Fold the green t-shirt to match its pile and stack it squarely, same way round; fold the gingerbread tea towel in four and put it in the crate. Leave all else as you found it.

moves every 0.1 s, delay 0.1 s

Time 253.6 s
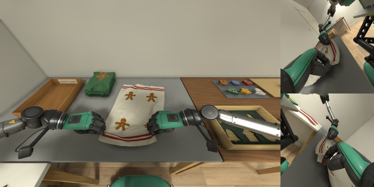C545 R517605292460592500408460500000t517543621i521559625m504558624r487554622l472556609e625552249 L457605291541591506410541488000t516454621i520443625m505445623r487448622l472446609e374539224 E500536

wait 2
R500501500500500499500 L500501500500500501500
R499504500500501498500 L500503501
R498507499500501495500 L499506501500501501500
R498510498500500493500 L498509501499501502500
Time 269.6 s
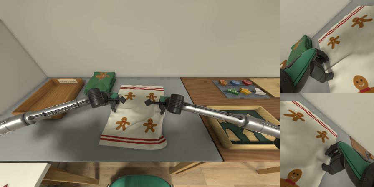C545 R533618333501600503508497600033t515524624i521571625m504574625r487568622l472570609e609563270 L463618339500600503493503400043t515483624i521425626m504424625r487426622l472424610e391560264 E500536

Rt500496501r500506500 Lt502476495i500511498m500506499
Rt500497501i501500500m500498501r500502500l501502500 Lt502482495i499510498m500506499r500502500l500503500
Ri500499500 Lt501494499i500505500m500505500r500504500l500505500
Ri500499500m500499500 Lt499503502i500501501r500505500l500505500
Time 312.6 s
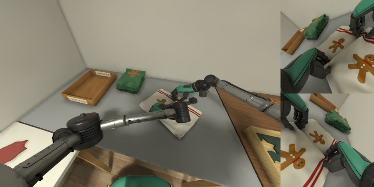C545 R563619353494600496416497555020t515533623i521567625m504568625r488567622l472570610e614559266 L530619325505600506552503414017t516465622i521434624m504433624r487432621l473430610e457577283 E500536

Rt500489502 Lt499514503m500497502
Rt500495501i500499500m500499500r500499500l500499500 Lt499509502i500501500m500499501r500501500l500501500
Rt500496501
Rt500500501i500497500r500497500l501497500 Lt500504501m500501500r500502500l500502500
Rt500502500i500498500r500495500l501495500 Lt500501500m500500501r500505500l500505500
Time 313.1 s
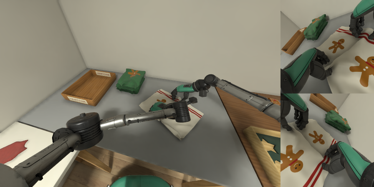C545 R563619353494600496416497555027t515526624i521568625m504569625r488569622l472571610e615559266 L530618325505600506552503415023t515470623i521432625m504432625r487431621l473429610e457577283 E500536

Rt501512497i500494498m500497499r500495500l500495500 Lt501492498i500505499m500502500
Rt501520494i500490497m500495499r500496500l500496500 Lt502484495i500509498m500504499
Rt501519494i500490498m500495499 Lt502483495i500509498m500505499
Rt501512496i500493499m500496500r500498500l500498500 Lt501487496i500507498m500504499r500502500l500502500
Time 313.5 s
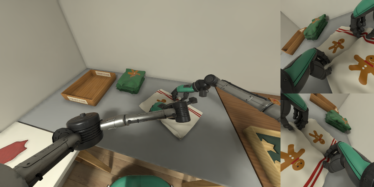C545 R563619353494600496416497555007t516541620i521560623m504565624r488563622l472566610e614559266 L530619325505600506552503414007t517459620i521438624m504436623r488436621l473434610e457577283 E500536

Rt501507498i500494499m500496500r500497500l500497500 Li500505499m500504500r500503500l500503500
Rt501507497i500494498m500496499r500497500l500497500 Lr500503500l500503500
Rt501508497i499493498m500495499r500497500l500497500 Lt500494498i500506499m500504500l500503500
Rt501509497 Lt500493498r500502500
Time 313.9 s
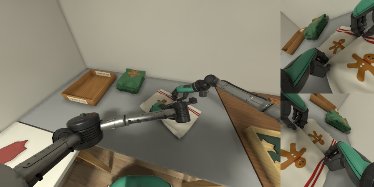C545 R563619353494600496416497555002t517544620i521559624m504562624r488560622l472562610e614559266 L530619325505600506552503414000t517455619i521441624m504439623r488439621l472437610e457577283 E500536

Ri499492498r500498500l500498500 Li500507498m500503500r500502500l500502500
Rm500495499r500498500l500498500 Lt500492497m500504500r500502500l500502500
Rt501510496i500491497 Li500508498r500502500l500502500
Ri500491497m500494499r500498500l500498500 Lt500492497
Rt501511496i500490497 Li499509497m500504499r500501500l500501500
Lt500490496r500501500l500501500
Rm500494498r500499500l500499500 Lm500504499r500501500l500501500
Rt501512495i499489496r500498500l500499500
Lt500490496m500504499r500501500l500501500
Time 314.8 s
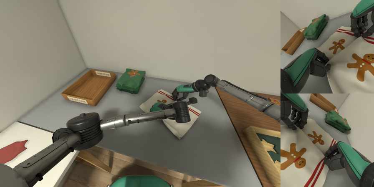C545 R563619353494600496416497555001t516544621i520559625m504561625r488555622l472557610e614559266 L530619325505600506552503414000t518454620i521440625m504441624r488443621l472441610e457577283 E500536

Rt501513495m501494498 Li500510497
Rl500499500
hold
R501501500i500488496m500493498 L500502500m500505499r500501500l500501500
R501499500 L500499500t500489496e499496503
R500494501 L500495500e498491506
R500489501500500501500t501514494i499487496r500499500l500499500 L499490500t500489495i499511496r500501500e497486509
